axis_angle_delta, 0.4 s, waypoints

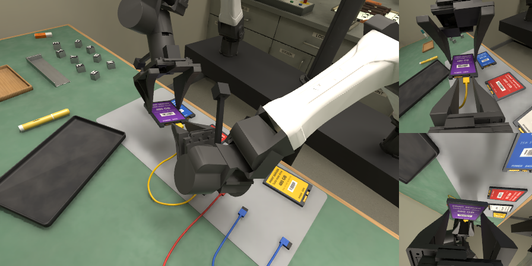R 487 -110 112, 25 65 -72, -97 19 -16, 69. L 497 -32 116, -11 -89 -44, -97 20 -16, 30. Camera 750 266 477, -52 -50 -69, -75 65 10

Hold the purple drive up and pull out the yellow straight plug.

right position: 0.0 0.0 0.0; gripper: 5.9
left position: -0.1 -0.2 -0.3; rotation: -0.47 -0.86 0.19 0.4
